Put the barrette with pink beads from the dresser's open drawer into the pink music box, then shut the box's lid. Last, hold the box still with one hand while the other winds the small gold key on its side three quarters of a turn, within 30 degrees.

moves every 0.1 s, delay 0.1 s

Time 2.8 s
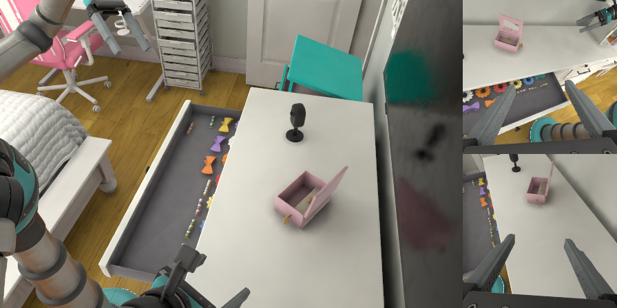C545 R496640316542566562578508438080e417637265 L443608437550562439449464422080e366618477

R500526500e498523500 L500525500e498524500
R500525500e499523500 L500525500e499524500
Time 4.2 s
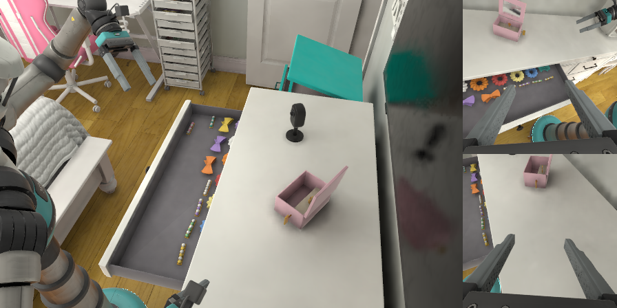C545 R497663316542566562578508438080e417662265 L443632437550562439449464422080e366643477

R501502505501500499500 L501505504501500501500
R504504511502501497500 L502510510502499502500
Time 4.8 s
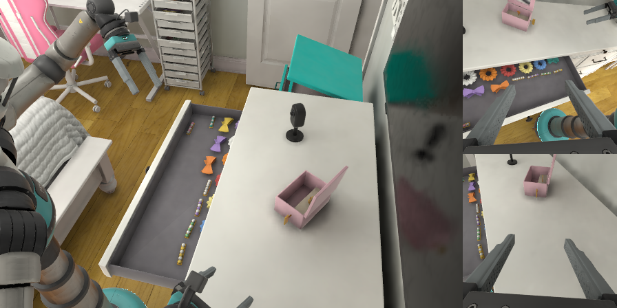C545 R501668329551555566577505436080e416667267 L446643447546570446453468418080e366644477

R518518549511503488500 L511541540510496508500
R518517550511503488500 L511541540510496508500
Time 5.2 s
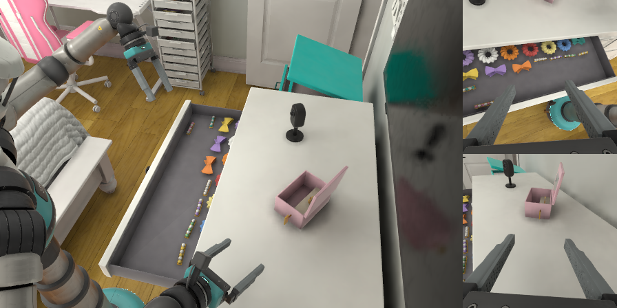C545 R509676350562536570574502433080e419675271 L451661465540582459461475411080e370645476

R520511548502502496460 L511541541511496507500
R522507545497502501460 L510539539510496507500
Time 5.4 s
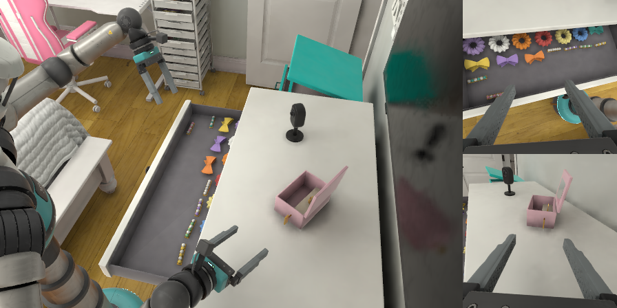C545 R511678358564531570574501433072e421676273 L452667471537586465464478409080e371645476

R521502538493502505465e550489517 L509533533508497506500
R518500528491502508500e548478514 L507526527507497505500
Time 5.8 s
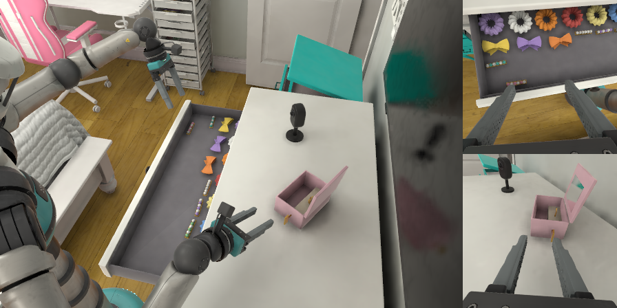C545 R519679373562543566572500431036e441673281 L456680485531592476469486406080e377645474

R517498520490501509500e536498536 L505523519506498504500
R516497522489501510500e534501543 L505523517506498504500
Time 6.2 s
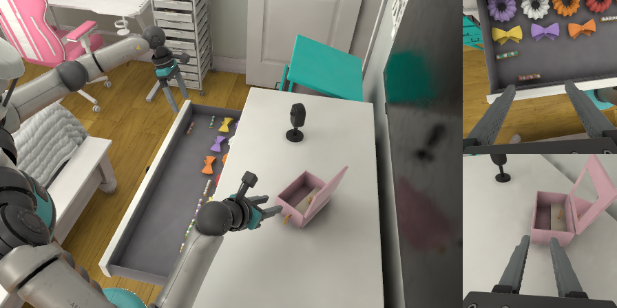C545 R527678384554563556571501430033e460670300 L458692494525596486474493404080e384646471

R516495525489500510500 L502528512507498504500
R513494522491500508500 L501524508506498503500
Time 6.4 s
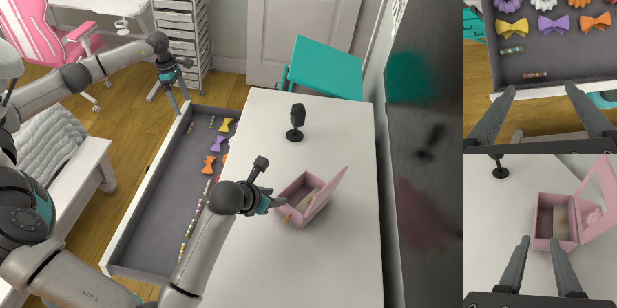C545 R529677388550569552571501430033e463669306 L458696496523597490475496403080e385646470

R509496514494500506500 L500517503504498502500
R504497506497501503500 L499508501502499501500
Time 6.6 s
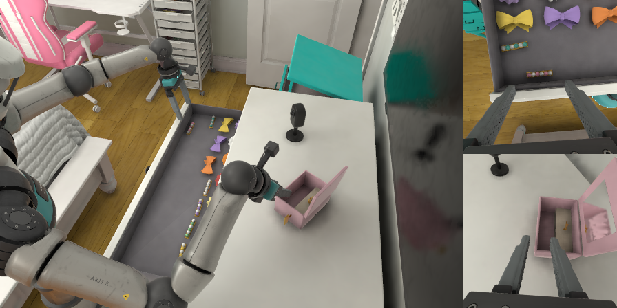C545 R532677393546575547572500430033e468666316 L459701497521598494476499403080e386648469

hold
hold
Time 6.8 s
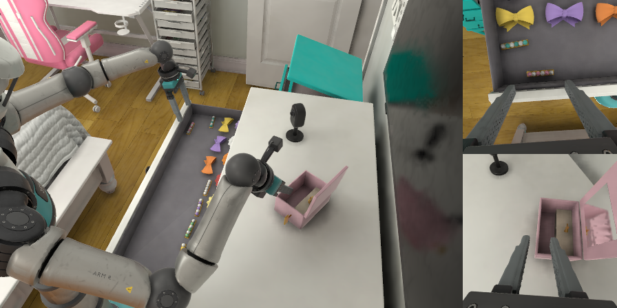C545 R532676394545577546571500430033e470664320 L458702497520598495477500403080e386649469

hold
R502502501 L501504499
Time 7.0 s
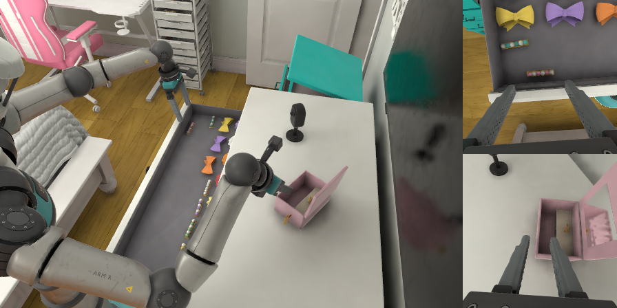C545 R532676394545577546571500430033e470664320 L458702497520598495477500403080e386649469

R503505504 L503510499
R505510508 L506519498
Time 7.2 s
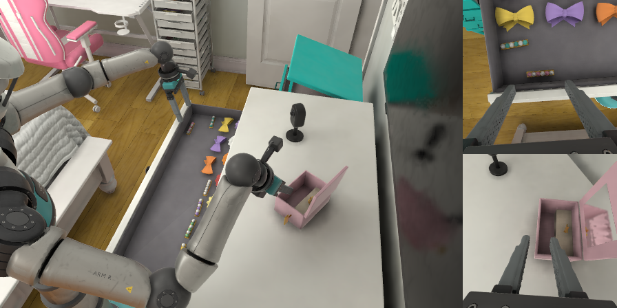C545 R533677394545577546571500430033e470664320 L459703497520598495477500403080e386649469

R507513511 L507525498
R509516512 L507526498
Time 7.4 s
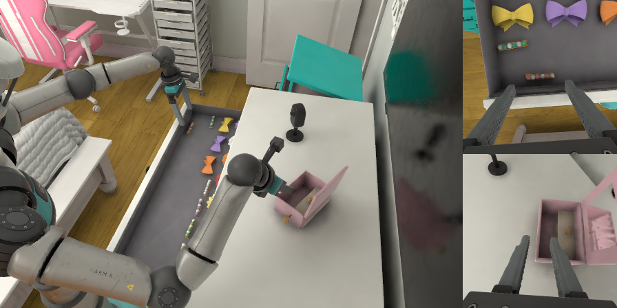C545 R534679396545577546571500430033e470665321 L460708497520598495477500403080e388651468

R510516512 L506524498
R509516510 L505520499
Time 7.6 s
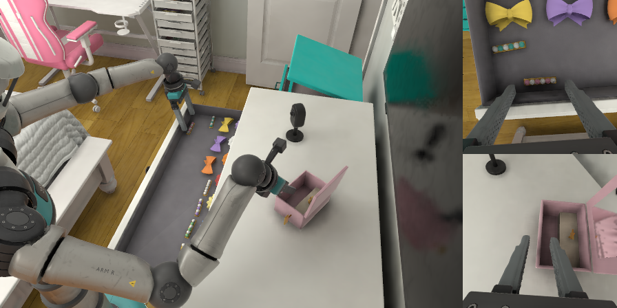C545 R536683399545577546571500430033e470665324 L461713496520598495477500403080e390652466

R508515509 L504515499
R508513508 L502510500
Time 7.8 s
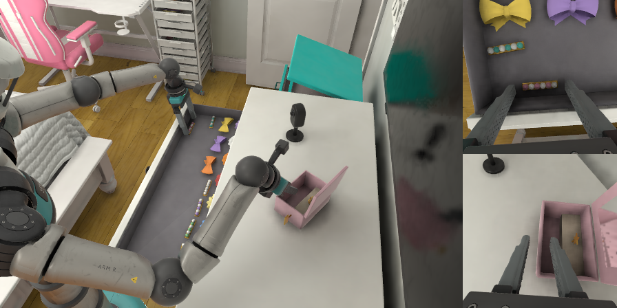C545 R538687401545577546571501430033e470666327 L463718496520598495477500403080e393654464

R507511507 L501505500500500500477
R504507504 L500503500
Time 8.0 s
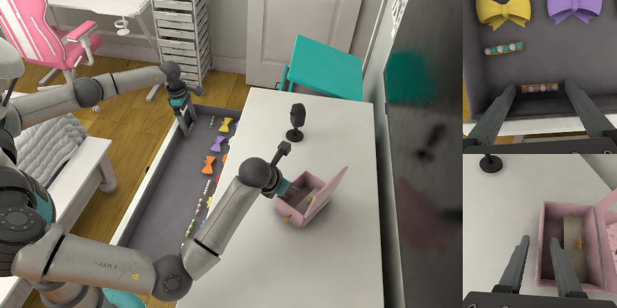C545 R540689403545577546571500430033e469667329 L463719496520598495477500403079e394655463

R503503502500500500474
R502502501
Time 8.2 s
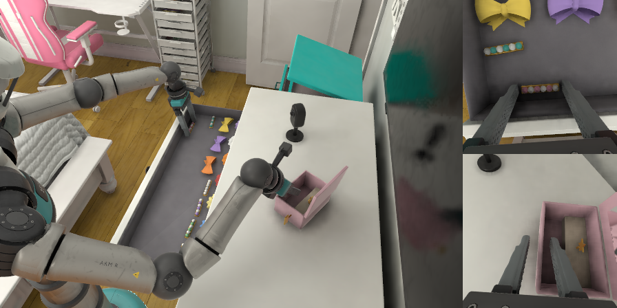C545 R540690403545577546571500430033e469667329 L463720496520598495477500403066e394655463

hold
hold
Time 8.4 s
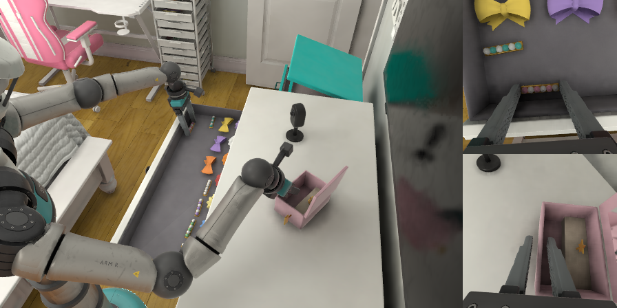C545 R541691404545577546571500430014e470667330 L463720496520598495477500403063e393655463

hold
L500500500500500500490
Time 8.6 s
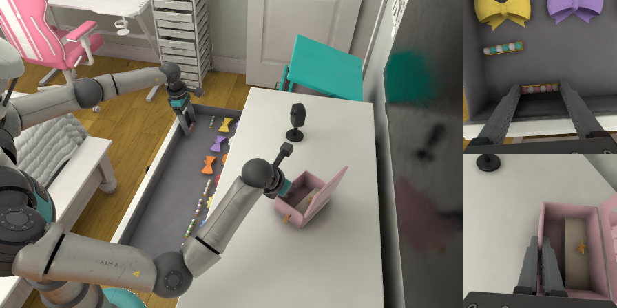C545 R541691404545577546571501430005e470667330 L463720496520598495477500403063e394655463

hold
R499500500499500499497
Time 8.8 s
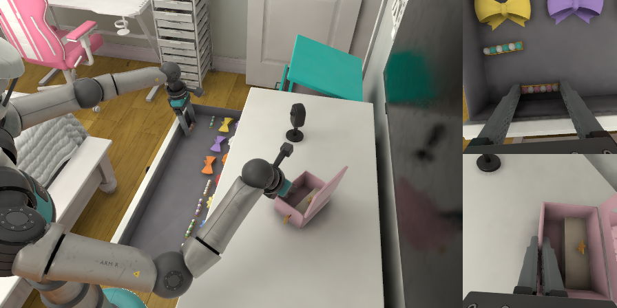C545 R541691404545577546571501430005e470667330 L463720496520598495477500403063e394655463

hold
hold
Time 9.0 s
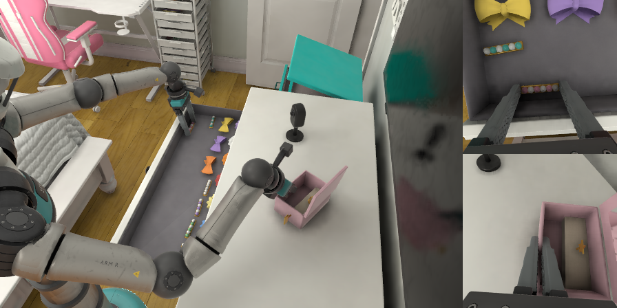C545 R541691404545577546571500430005e470667330 L463720496520598495477500403063e394655463

R500500500500500500507
hold
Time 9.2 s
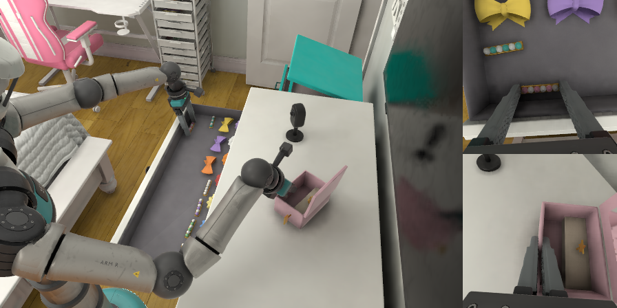C545 R541691404545577546571500430005e469667330 L463720496520598495477500403063e394655463

hold
R495500501499499499500 L500498500
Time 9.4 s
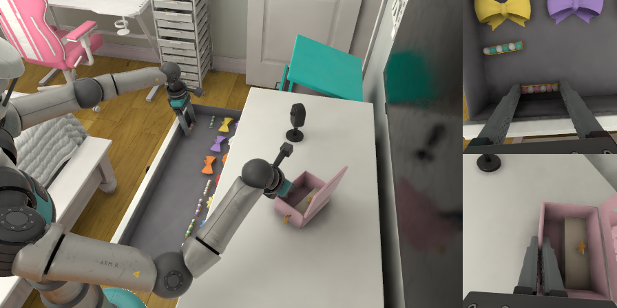C545 R541691404545577546571501430005e470667330 L463720496520598495477500403063e394655463

R489500501499497499500 L499495500
R481500502500495500500 L498488501
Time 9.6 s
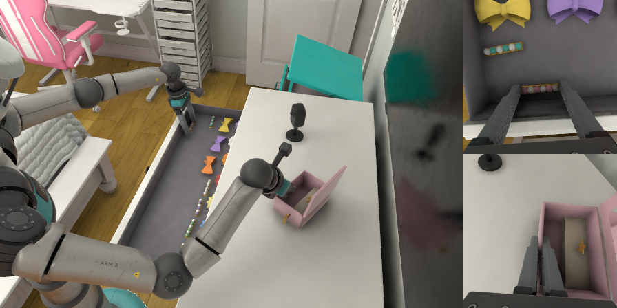C545 R539691404544577547572500431005e469667329 L463719496520598495477500403063e393654463

R473500502500492500500 L497482501
R466500503499490500500 L498475499499500499500
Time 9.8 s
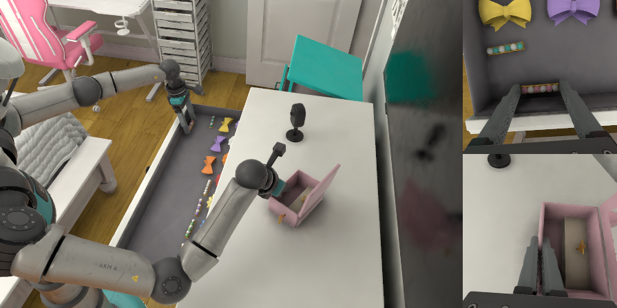C545 R533690404541577549576501435005e468669326 L462715496520598495477500403063e392653465

R462500504500489500500 L499470497499501498500
R461500504500489500500 L500467492
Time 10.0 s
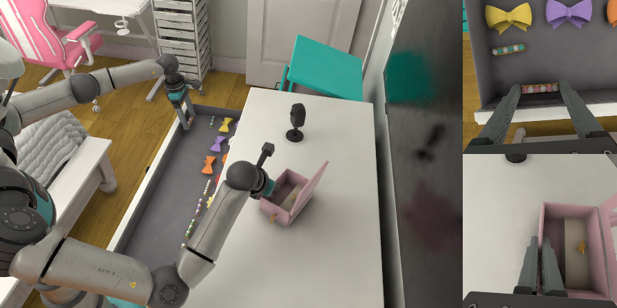C545 R525690405537577552581501441005e467670322 L462709496522597495476500403063e389651467

R460500504500489500500 L503468485499500498500
R460500504500489499500 L507471479499500497500
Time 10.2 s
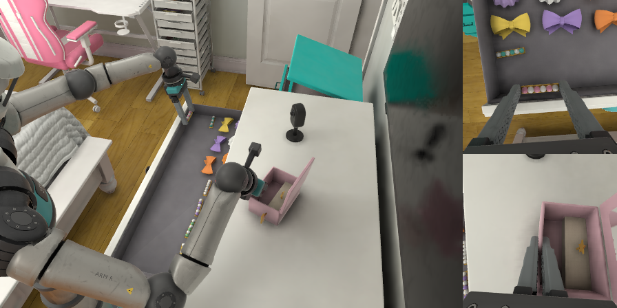C545 R517690406533577555585501448005e466671319 L463702492523597494476500403063e387650468

R461500503500489499500e493507489 L508474474
R462500503500489500500 L509475471499501498500
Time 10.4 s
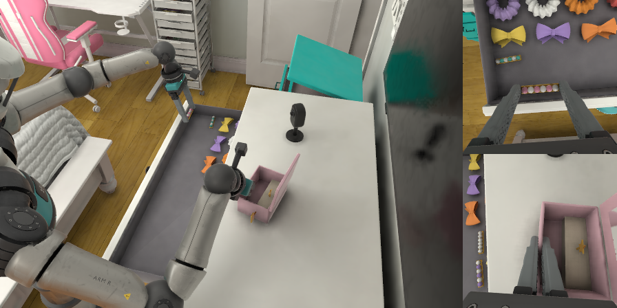C545 R510690406530577557588500453005e465672317 L464698489525597494476500403063e387649469

R464500503500489500500 L511475470499501498500
R468500502500490499500 L511477469499501498500
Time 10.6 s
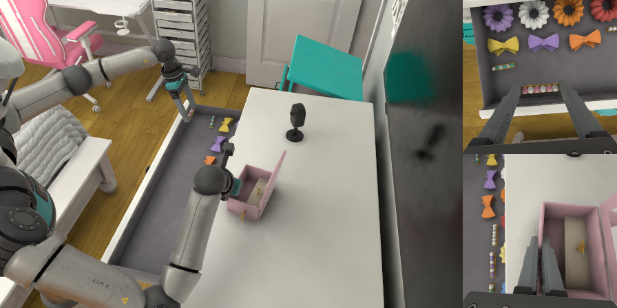C545 R502690407525577559592500461005e464673315 L466692482526596493475500403063e386648469

R473500502500492499519 L511479467499501498500
R481500502501495500500 L512483466499501497500
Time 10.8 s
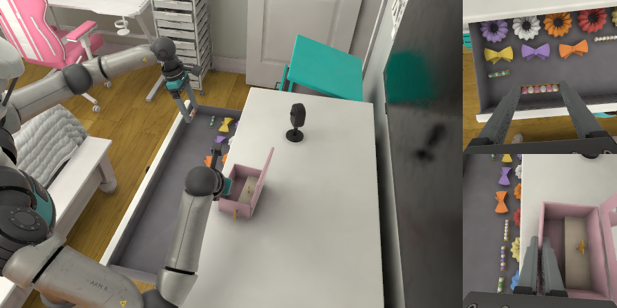C545 R496690407521577560595500467005e463674314 L468687476527596493475500403063e387647469

R489500501501497500500 L512485465499500497500
R495500500 L512486464499500498500
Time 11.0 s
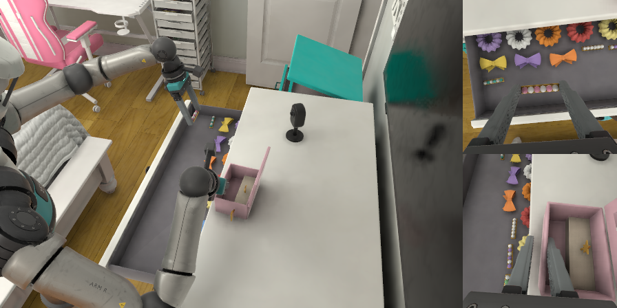C545 R492690407519576562596500470024e462674312 L472683466530595492475500403063e389646468

R498500500 L513487464499501498500
L513489463499501498500
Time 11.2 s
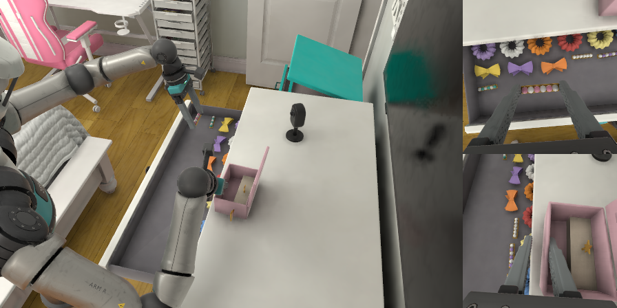C545 R491690407519576562596500471024e462674312 L474681460530595491474500403063e390646467

L512490463499500497500e515502490
R500496499503500499500 L512491464499500497500
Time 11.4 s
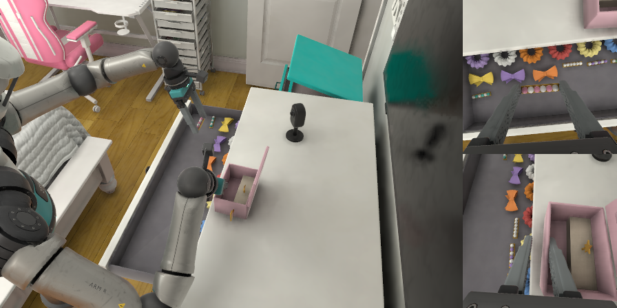C545 R491690407519576562596500471024e462674312 L476679452532594491474500403063e393645465

R499491498507500498500 L513492464
R498482493513499496500 L513494464500501498500
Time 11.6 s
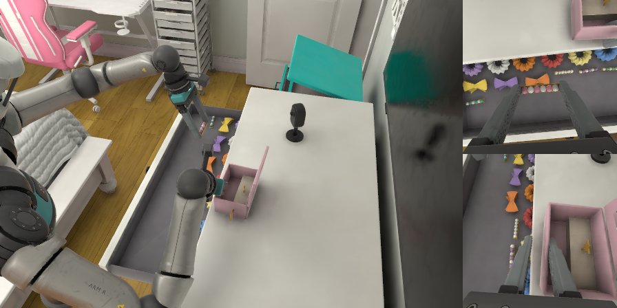C545 R491689407520573565596500471024e461675310 L480676443534594490474499403063e398645462

R497477488518497495500 L512496464500501497500
R497477478517495496500 L512498465499501497500
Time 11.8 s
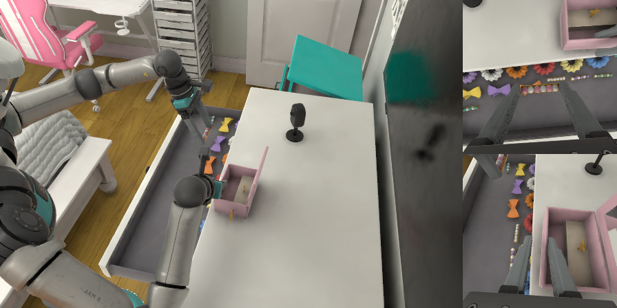C545 R491685405521566572596500472024e460675306 L482676437535593490473500404063e400645460

R497482468514492497500e475488452 L512500465499500498500
R498490460510491498500e472485454 L512501465499500498500
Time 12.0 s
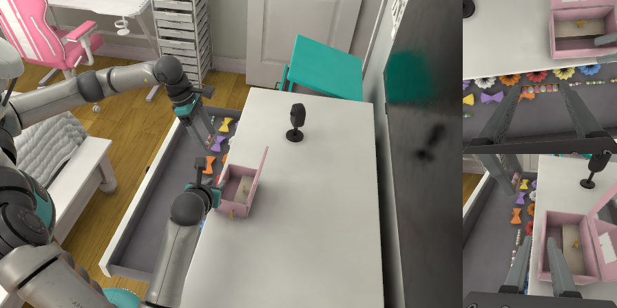C545 R490680397518555582598500478024e453672291 L485675427537592489473500404063e404645456

R499499458508491498494e470491463 L512501465499501497500
R502508462508496498500e465508476 L512501465499501497500
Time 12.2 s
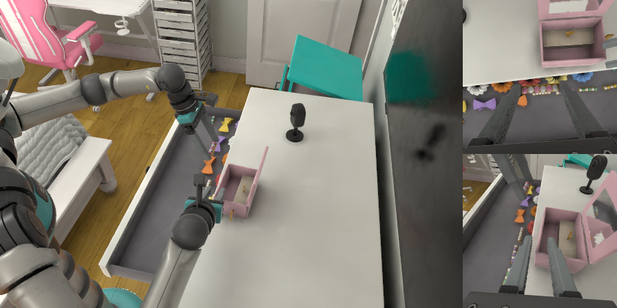C545 R490679391515551585598500483024e449670286 L487675422538592489473500404063e406645454

R506516467510502498500 L512501466
R510521473512507498500 L510500470500500498500
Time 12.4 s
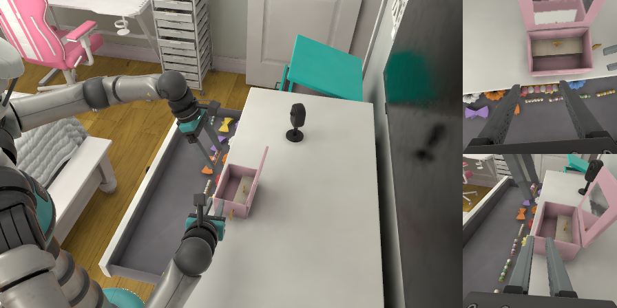C545 R491681383514545588599499484018e442671281 L490676414540591488472500404063e409646451

R510522479512510498500 L509500475
R508518486508508498500 L506500483499500498500
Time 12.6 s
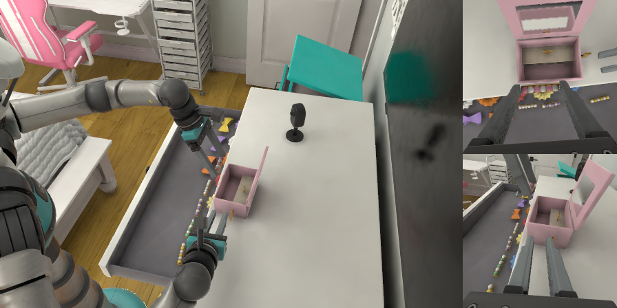C545 R494686376523534591597500476018e429682280 L492676407541590488472500404063e413645446

R505512492505505499500 L504500490
R503506496
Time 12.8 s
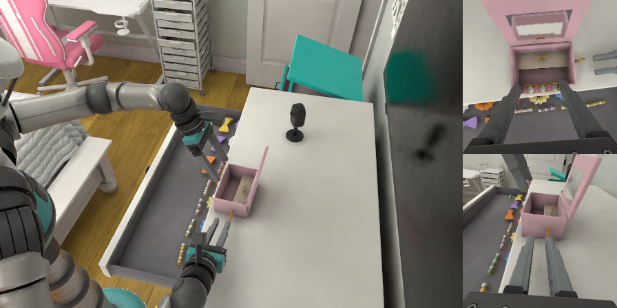C545 R495689374527530592596500472018e425685281 L493676404542590487472500404063e413645444

R501502499500501500500 L500500499
L500500500
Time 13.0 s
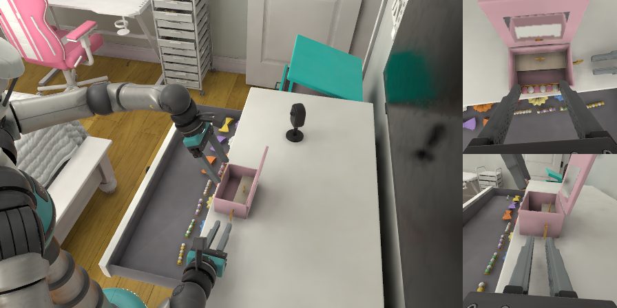C545 R495690374527529592596500471018e424685281 L493676404542590487472500404063e414645444

R499500501500500500500
hold
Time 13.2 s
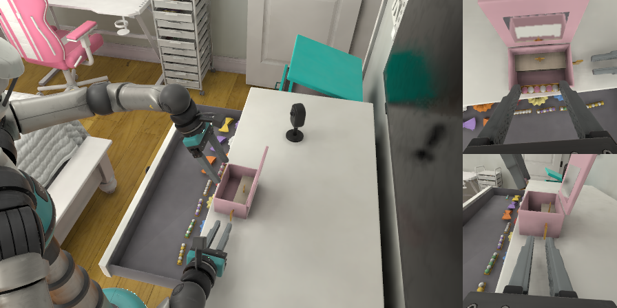C545 R495690374528529592596500471018e424685281 L493676404542590487472500404063e414645444

L502502499501501502500
L504504498502501505500
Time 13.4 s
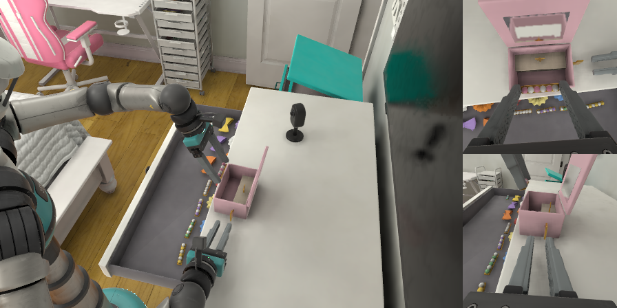C545 R495690374527529592596500471018e424685281 L494676404541590488472500404063e414645443

L508508496503501509500
L510513496504501512500
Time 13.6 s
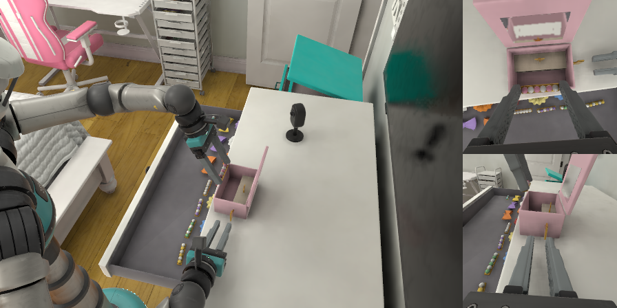C545 R495690374527529592596500471018e424685281 L495678403535593489471500404063e417643439

L511517495504501512500
L509521496503500510500
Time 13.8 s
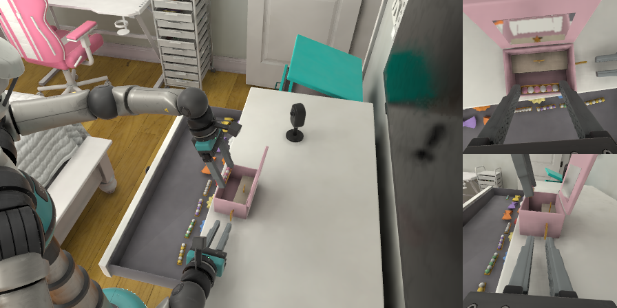C545 R495690374527529592596500471018e424685281 L498681402526596491470500405063e421640431

L505523498502500507500
L503524500502500503500
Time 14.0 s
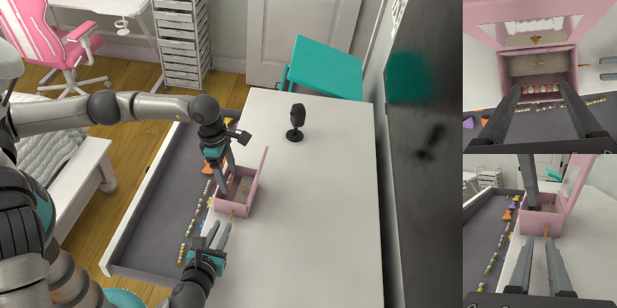C545 R495690374527529592596500471018e424685281 L499686402521598493470499405063e423639424

L501523501501500501500
L500520501
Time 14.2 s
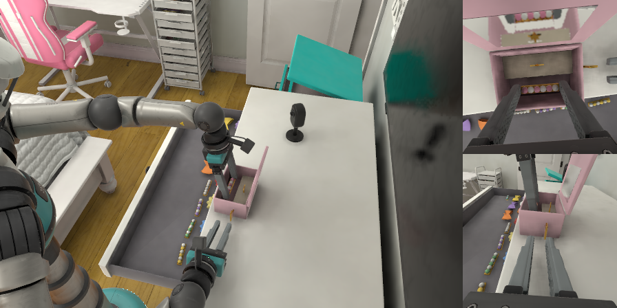C545 R495690374527529592596500471018e424685281 L499691402520598494470500405063e423641423

L500515501
L500511500
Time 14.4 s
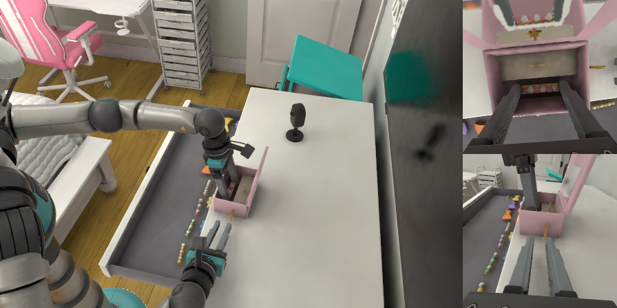C545 R495690374527529592596500471018e424685281 L499695402520598494470500405063e423643423

L500505500
L500502500500500500511
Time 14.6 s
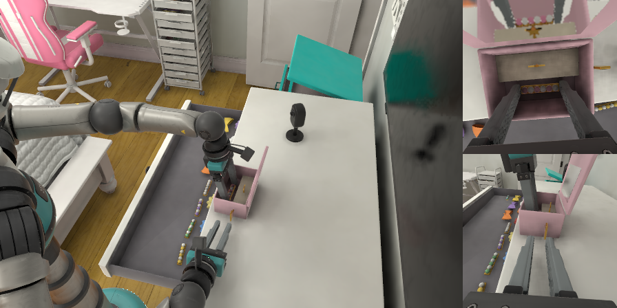C545 R495690374527529592596500471018e424685281 L499696402520598494470500405063e423644423

L500501500
L500502500
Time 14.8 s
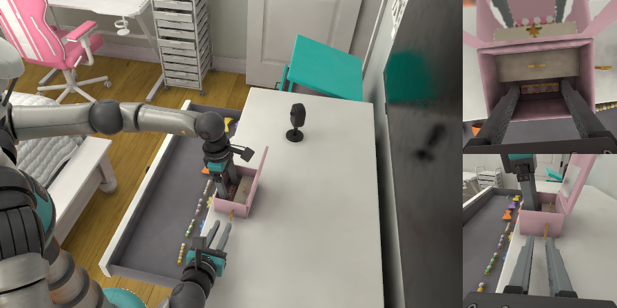C545 R495690374527529592596500471018e424685281 L499696402520598494470500405074e423644423

hold
hold
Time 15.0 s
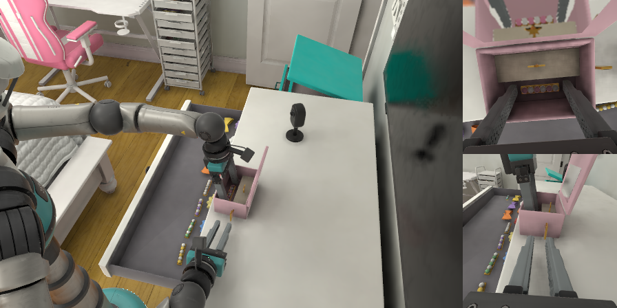C545 R495690374527529592596500471018e424685281 L499697402520598494470500405074e423644423

hold
hold
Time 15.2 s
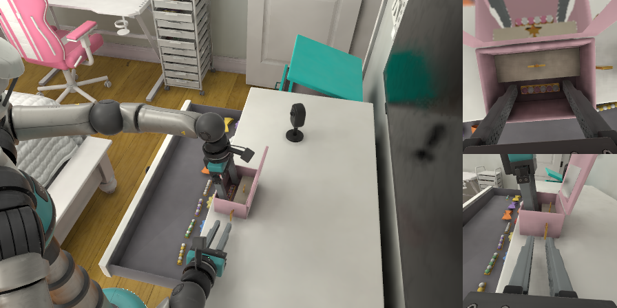C545 R495690374527529592596500471018e424685281 L499697402520598494470500405074e423644423

hold
L500494500
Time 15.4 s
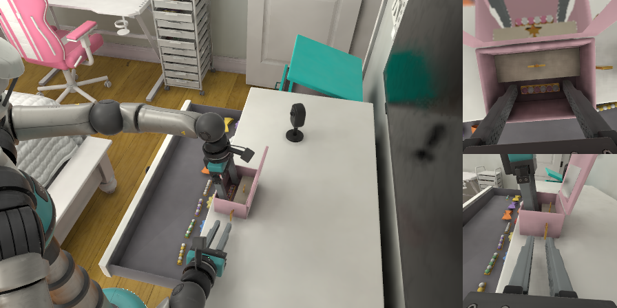C545 R495690374527529592596500471018e424685281 L499697402520598494470500405074e423644423

L500486500
L500475499
